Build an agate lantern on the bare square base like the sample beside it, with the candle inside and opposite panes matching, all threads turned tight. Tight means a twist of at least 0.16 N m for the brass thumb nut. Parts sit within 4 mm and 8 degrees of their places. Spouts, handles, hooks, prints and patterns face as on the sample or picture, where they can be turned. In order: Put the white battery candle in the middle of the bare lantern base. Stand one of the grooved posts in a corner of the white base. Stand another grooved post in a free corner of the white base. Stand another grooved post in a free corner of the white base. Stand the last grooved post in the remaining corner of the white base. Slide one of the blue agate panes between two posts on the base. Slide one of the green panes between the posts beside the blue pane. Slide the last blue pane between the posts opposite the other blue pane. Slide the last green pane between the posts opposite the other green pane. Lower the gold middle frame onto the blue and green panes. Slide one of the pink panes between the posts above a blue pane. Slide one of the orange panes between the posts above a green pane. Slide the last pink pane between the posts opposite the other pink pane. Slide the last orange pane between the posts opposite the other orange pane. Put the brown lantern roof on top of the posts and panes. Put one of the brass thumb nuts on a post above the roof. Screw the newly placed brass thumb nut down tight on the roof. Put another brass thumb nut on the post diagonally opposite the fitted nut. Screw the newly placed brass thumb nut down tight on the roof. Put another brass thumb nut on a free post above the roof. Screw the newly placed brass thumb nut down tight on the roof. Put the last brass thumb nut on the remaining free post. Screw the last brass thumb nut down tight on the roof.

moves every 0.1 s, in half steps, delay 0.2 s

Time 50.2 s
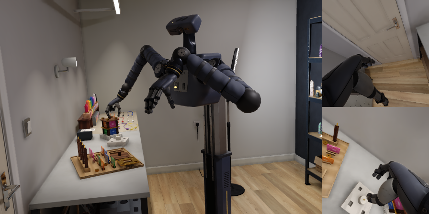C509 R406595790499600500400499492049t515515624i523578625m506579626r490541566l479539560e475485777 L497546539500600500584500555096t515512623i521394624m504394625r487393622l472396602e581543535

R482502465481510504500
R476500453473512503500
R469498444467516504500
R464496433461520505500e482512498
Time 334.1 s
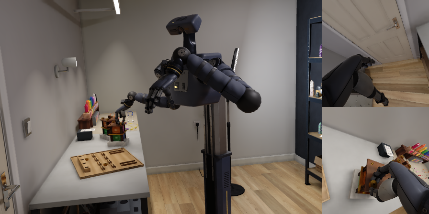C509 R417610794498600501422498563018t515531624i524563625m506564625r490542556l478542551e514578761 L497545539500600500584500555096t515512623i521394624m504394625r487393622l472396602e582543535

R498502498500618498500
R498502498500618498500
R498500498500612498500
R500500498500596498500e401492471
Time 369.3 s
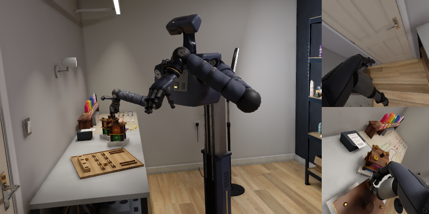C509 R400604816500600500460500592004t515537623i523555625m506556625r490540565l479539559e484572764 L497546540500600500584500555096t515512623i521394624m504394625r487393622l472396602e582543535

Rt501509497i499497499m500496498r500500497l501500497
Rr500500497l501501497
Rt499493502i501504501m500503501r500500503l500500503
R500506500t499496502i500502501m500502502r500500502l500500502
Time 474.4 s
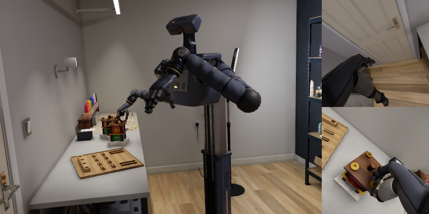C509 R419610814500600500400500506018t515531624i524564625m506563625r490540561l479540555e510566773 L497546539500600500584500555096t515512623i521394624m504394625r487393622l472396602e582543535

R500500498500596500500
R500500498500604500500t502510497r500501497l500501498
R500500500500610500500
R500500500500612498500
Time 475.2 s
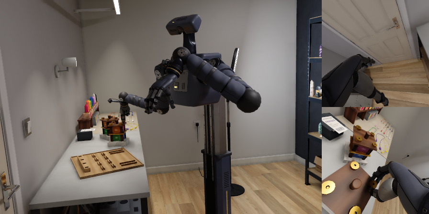C509 R419610814499600501508499600018t515531624i524564625m506563625r490541557l478541551e490581757 L497546539500600500584500555096t515512623i521394624m504394625r487393622l472396602e582543535

R500500498498606498500
R500500498500588498500
R500500500500562498500
R502498500500530498500
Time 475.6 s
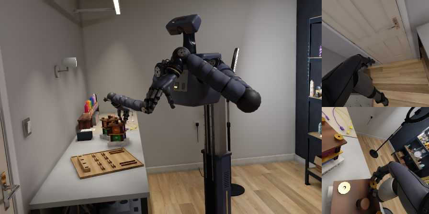C509 R419610814500600501575500566018t516530624i524563625m506562625r490542556l478542551e467575753 L497546539500600500584500555096t515512623i521394624m504394625r487393622l472396602e582543535

hold
hold
hold
R500500500500498500500t500506498i499496499m500498499
R500500500500494500500t500501500i500499500m500499500e509502507
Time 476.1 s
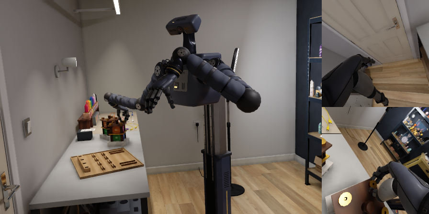C509 R419610814501600501583499555018t516530624i524563625m506562625r490542556l478542551e463572753 L497546539500600500584500555096t515512623i521394624m504394625r487393622l472396602e582543535

R502498500500492500500t500499500i500501500m500501500
R502498500500494500500t500498500i500503500m500503500
R500500500498494500500t500497500i500504500m500504500
R500500500500490500500m500504500
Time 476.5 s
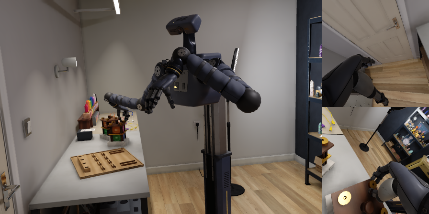C509 R419610814501600501581498559021t516528624i524565625m506563625r490542556l478542551e464572753 L497546540500600500584500555096t515512623i521394624m504394625r487393622l472396602e582543535

R500500500500476502500i500503500m500503500r500500501
R502500500500458502500m500503500r500498503l500498504
R502500500500428500500t499499500r500498506l500499503
R502500500500402500500r500499504l501498506
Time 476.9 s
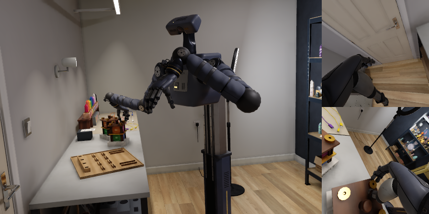C509 R419610814501600501568499573027t516526624i524569625m506567625r490542557l478541552e470576754 L497546539501600500584500555096t515512623i521394624m504394625r487393622l472396602e582543535

R502500500500390500500t499499500r500500503l501499504e614524521
R502498500500388500500r500500502l501499504
R502500500500388502500r500500502
R502500502500390502500r500500502e599480533
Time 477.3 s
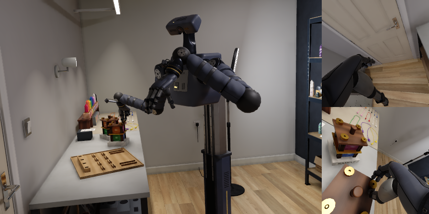C509 R419610814501600501496499600029t515525624i524569625m506569625r490540562l478539558e493581758 L497546539500600500584500555096t515512623i521394624m504394625r487393622l472396602e581543535

R500500502500390502500r500500502l500500501
R500500502498390502500r500500502
R499500504498396502500r500500502
R499498504500404502500
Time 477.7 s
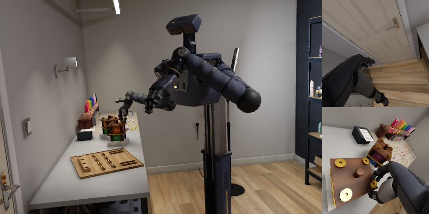C509 R420610814501600501423500563029t515525624i524569625m506569625r490540565l478539559e511574766 L497546539500600500584500555096t515512623i521394624m504394625r487393622l472396602e582543535

R498496504500406502500e488458535
R498492504498406502500
R498492502498408502500
R498500502500418502500
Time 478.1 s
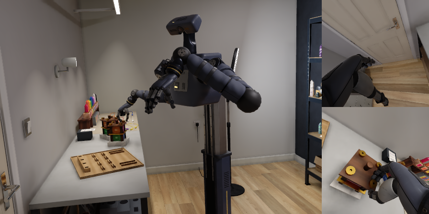C509 R420609814500600500400500496029t515525624i524569625m506569625r490540566l478539559e509564774 L497546539500600500584500555096t515512623i521394624m504394625r487393622l472396602e582543535

R496506501500438502500
R498504500500470502500
R500500498500492500500
hold
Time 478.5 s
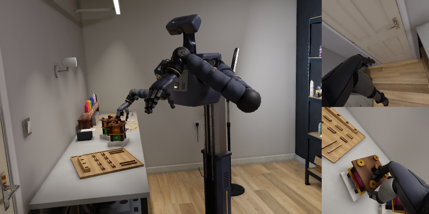C509 R419610815498600499412498453029t515525624i524569625m506569625r490540566l478539559e498558778 L497546540500600500584500555096t515512623i521394624m504394625r487393622l472396602e582543535

hold
hold
R500504500t500502500i500497500m500499500
Rt500504500i500495500m500496500
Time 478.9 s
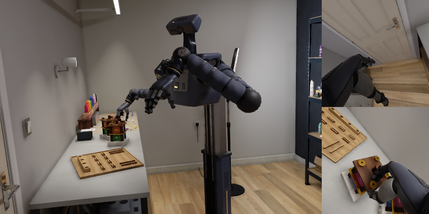C509 R419609814499600499412499453029t515525624i524569625m506569625r490540566l478539559e498558778 L497546539500600500584500555096t515512623i521394624m504394625r487393622l472396602e582543535

R500502500t500504500
Rt500504500i500496500m500496500
Rt499500500i500499500m500501500
R500500500500504500500t500504499i499497499m500499500r500500499l501500499
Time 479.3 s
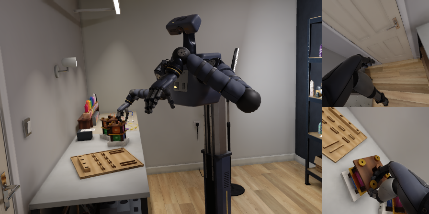C509 R419610814499600499412499453021t515528624i524565626m506565625r490540566l478539559e498558778 L497546539500600500584500555096t515512623i521394624m504394625r487393622l472396602e582543535

R500500500500528500500t501508498i499495499m500497499r500500497l501500497
R502500500500556500500t501511497i499495498
R504500499500578500500m500497499r500500497e553550466
R504500499500590500500i499494499m500496499r500500497l501501497
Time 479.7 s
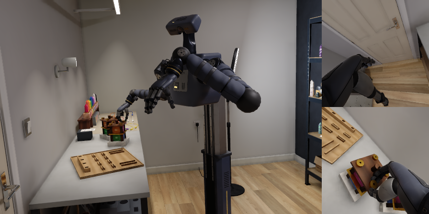C509 R419610814499600500404499473019t515530624i524564625m506564625r490540563l479539557e504561776 L497546540501600500584500555096t515512623i521394624m504394625r487393622l472396602e582543535

R500500498500596500500t502509498i499493499e535546462
R500500498500598500500r500500497
R500500498500600500500i499493498r500501497l500500498
R500502500500606500500e461550455
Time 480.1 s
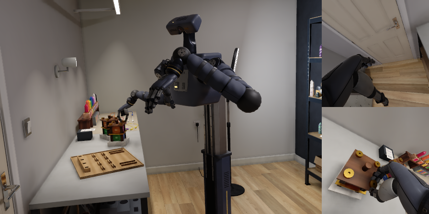C509 R419610814499600500409499542018t514531624i524564626m506564625r490540560l479540554e511572767 L497546539500600500584500555096t515512623i521394624m504394625r487393622l472396602e582543535

R500502500498612498500r500501497l500500498
R500500498498612498500
R500502500500612498500
R500502500500614498500r500501499l500501499
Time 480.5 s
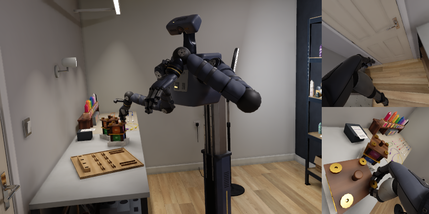C509 R419610814499600500468499595018t515530624i524563626m506564625r490541557l479540552e499582758 L497546539500600500584500555096t515512623i521394624m504394625r487393622l472396602e582543535

R502500500498614498500e386484479
R502500500498614498500
R500500500499604496500i499494498r499501499l500501499
R500500500499586496500
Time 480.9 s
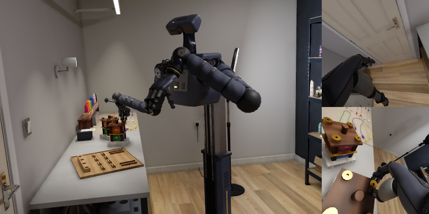C509 R419610814499600501551500586018t515530624i524563625m506563625r490542556l478541551e476580752 L497546539500600500584500555096t515512623i521394624m504394625r487393622l472396602e582542535

R502500498500558498500
R502500498500526500500
hold
hold
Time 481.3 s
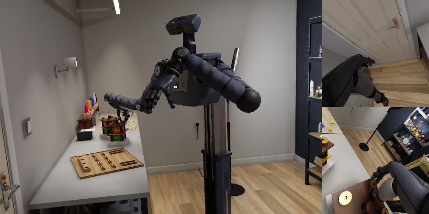C509 R419610814501600501583499555018t515530624i524563625m506563625r490542556l478542550e462572751 L497546540500600500584500555096t515512623i521394624m504394625r487393622l472396602e582543535

R502500500500500500500
Rt501506498i499497499m500499499
R500500500500496500500t500501500i500499500m500499500
R502500500500494500500t500499500i500501500m500501500
R502498500500492500500t500497500i500503500m500503500
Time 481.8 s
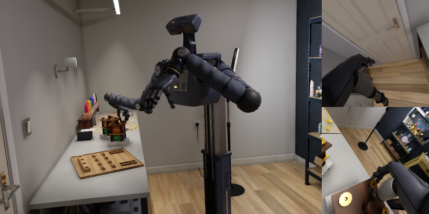C509 R419610814501600501583499555019t515530624i524563625m506563624r490542556l478542550e462572751 L497546539500600500584500555096t515512623i521394624m504394625r487393622l472396602e582543535

R500500500500492498500t500497500i500504500m500505500
R500500500500494498500t500497500m500504500
R500500500500486500500i500503500r500499502l500499501
R500500500500468502500m500501500r501497503l501497503
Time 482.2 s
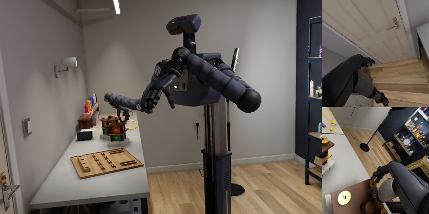C509 R419610814502600501580498560025t515526624i524567625m506567625r490542556l478542550e463573751 L497546539500600500584500555096t515512623i521394624m504394625r487393622l472396602e582543535

R502500500500444502500r500498506l500499504e562532508
R502500500500414502500m500501501r500499504l501498504
R502500500500392500500r500500503l501500505
R504498501500386500500r500501504e616522521
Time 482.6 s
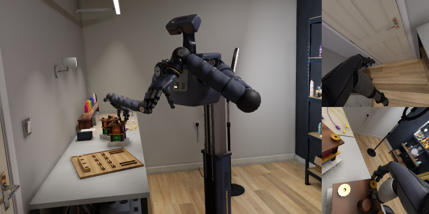C509 R419610814501600501556499583029t515525624i524569625m506568625r490540560l478540554e476580753 L497546539501600500584500555096t515512623i521394624m504394625r487393622l472396602e582543535

R502498502500386500500r500500504l500500503
R500500502500386502500r500501503l500500502
R500500502500386502500r500500502e594472538
R500498502500388502500
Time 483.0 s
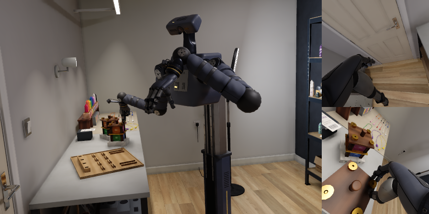C509 R420610814501600501474499597029t515525624i524569625m506569626r490540564l479539558e500582758 L497546539500600500584500555096t515512623i521394624m504394625r487393622l472396602e582543535

R499498504500396502500
R499498504499414504500
R499498504499438504500
R498498502500468502500
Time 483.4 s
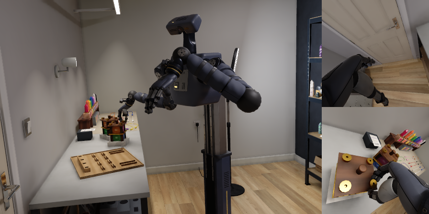C509 R420610814500600501412499548029t515525624i524569625m506569626r490540566l479539559e512572768 L497545540500600500584500555096t515512623i521394624m504394625r487393622l472396602e582542535

hold
hold
hold
hold
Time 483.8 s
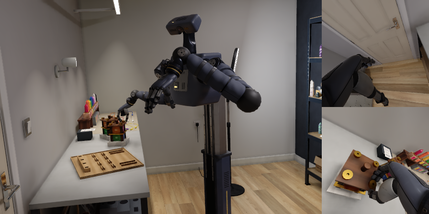C509 R419610815498600501404498529029t515525624i524569625m506569626r490540566l479539559e512569770 L497546539500600500584500555096t515512623i521394624m504394625r487393622l472396602e582542535

hold
R500502500
hold
R502500500
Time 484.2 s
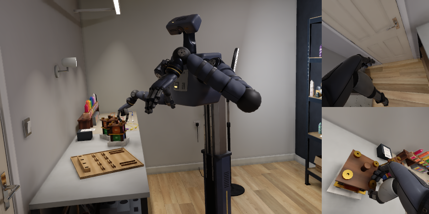C509 R419610815498600501404498529029t515525624i524569625m506569626r490540566l479539559e512570769 L497545540500600500584500555096t515512623i521394624m504394625r487393622l472396602e582542535

hold
hold
R498500498498500500500t500502500i500498500m500497500
Rt500505500i500495500m500494500
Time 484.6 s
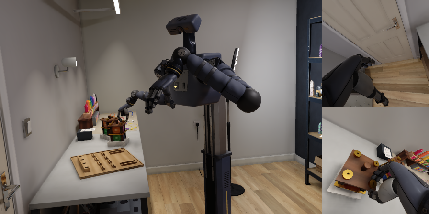C509 R420610815498600501404498529029t515525624i524569625m506569626r490540566l479539559e512570769 L497546539500600500584500555096t515512623i521394624m504394625r487393622l472396602e582542535

hold
Rt500504500i500495500
Rt500501500i499499500m500499499
R500500500500504500500t500505498i499498499m500497498r500500498l500500499
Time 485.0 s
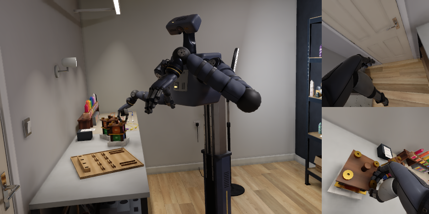C509 R419610814498600500404498529021t515529624i524564626m507564626r490540566l479539559e512570769 L497546539500600500584500555096t515512623i521394624m504394625r487393622l472396602e582542535

R500500498500524500500t501510497i499496498m500495497r500500497l501500497
R500500498500548500500
R500500498500572500500t501510498i499495499m499494499r500500497
R500500498500588498500t501509498m499494499r500500497l501500498
R500500498500596500500l500500498
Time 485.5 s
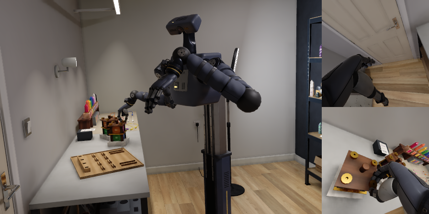C509 R419610814499600500415499552019t515530624i524564625m507564625r490540563l479539557e511574766 L497545540500600500584500555096t515512623i521394624m504394625r487393622l472396602e582542535

R500500498500598500500r500500497l500500498
R500500500500598498500l500500498
R500500500500594498500
R500500500500580498500r500501498l500501498
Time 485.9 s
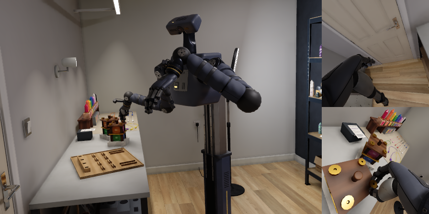C509 R419610814499600501470499595018t515530624i523564625m506563626r490540560l479539554e497581757 L497546539500600500584500555096t515512623i521394624m504394625r487393622l472396602e582542535

R500500500500562498500
R502498498500536500500
Rt500509498r500501498l500501499
R502500500
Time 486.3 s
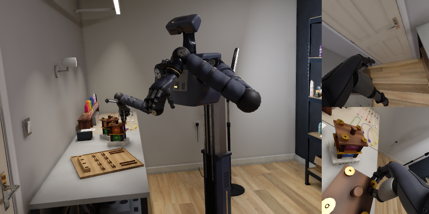C509 R419610814500600502524499597018t515530624i523564625m506563626r490541558l479540552e484581754 L497546539500600500584500555096t515512623i521394624m504394625r487393622l472396602e582542535

hold
Rt500507498i500497499m500496498
R500500500500496498500t500503500i500499500m500499500
R500500500500494498500t500499500i500501500m500501500r500500501
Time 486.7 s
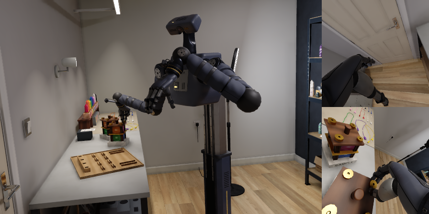C509 R419610814500600502526499597018t515530624i523564625m506563626r490542556l478541551e484581754 L497546539500600500584500555096t515512623i521394624m504394625r487393622l472396602e582542535

R502498500500494500500t500498500i500502500m500502500
R502500498500494500500t500497500i500504500m500503500
R502500500500492500500t500496500i500504500m500504500
R500500500500490500500t500497500
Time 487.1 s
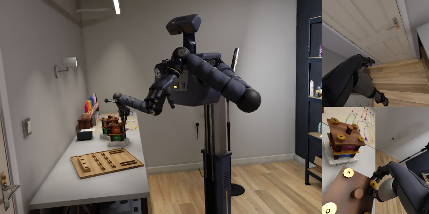C509 R419610814500600502522498597022t515528624i524566625m506565626r490542557l478541551e485582754 L497546539500600500584500555096t515512623i521394624m504394625r487393622l472396602e582542535

R500500500500482500500m500503500r500499502l500499502
R500500500500466500500r500500504l500499503e537502513
R500500502500440502500r500499503
R502500502498418502500l501499505
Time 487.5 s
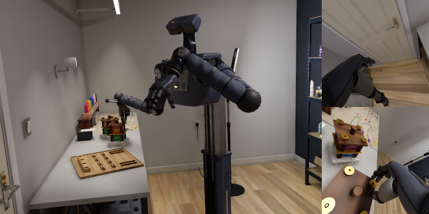C509 R419610814501600502510498599029t515525624i524569625m506569626r491541558l478541552e490582755 L497546539500600500584500555096t515512623i521394624m504394625r487393622l472396602e582543535

R504498501500408500500r499500502e581482528
R502498500502404500500r500500502l501499504
R500500500500404500500r500500502l500500502
R498500502500408502500r500500502l500500502
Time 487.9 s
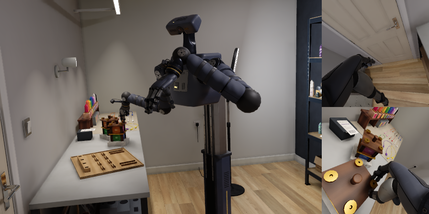C509 R420610814500600502451499587029t515525624i524569625m506569626r490541561l479539557e506578761 L497545539500600500584500555096t515512623i521394624m504394625r487393622l472396602e582543535

R498498504500422502500r500500502
R500498502500440502500r500500502
R500498502500466502500r500500502
R500500500500488502500
